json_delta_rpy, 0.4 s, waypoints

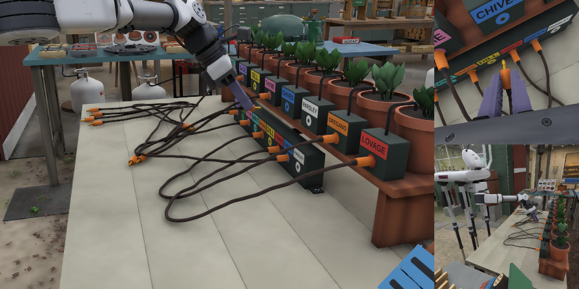R 840 -88 140, 56 -14 -82, -25 -97 0, 12. Base. Camera 545 -944 388, 24 90 -36, 97 -26 0

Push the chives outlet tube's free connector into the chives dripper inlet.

{"arm": {"position": {"x": 36.8, "y": -32.1, "z": 2.8}, "rotation": {"roll": -0.4, "pitch": -1.1, "yaw": 14.2}, "grip": 0.00}, "base": {"forward": 0.1, "left": 0.0, "turn_left": 0.0}}
